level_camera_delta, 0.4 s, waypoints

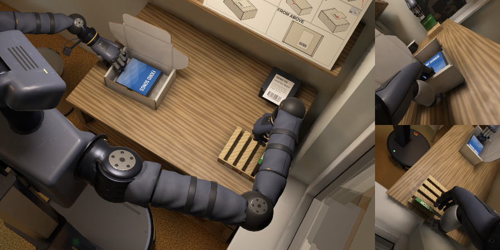R 301 1257 508, 39 90 -21, -79 44 42, 28, tips 15 25 124, 21 68 125, 4 68 125, -12 69 122, -27 71 109. L -235 1410 870, 19 98 -10, -87 21 44, 24, tips 15 -28 124, 20 -66 125, 4 -66 126, -12 -66 121, -28 -69 109. Base. Camera 2228, 3 91 41, 100 -3 0

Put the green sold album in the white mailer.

R500530501500501500492t500504500i500496500m500495500r500495500l500495500 L500495500500500500501t500500500i500500500m500500500r500500500 B500500500
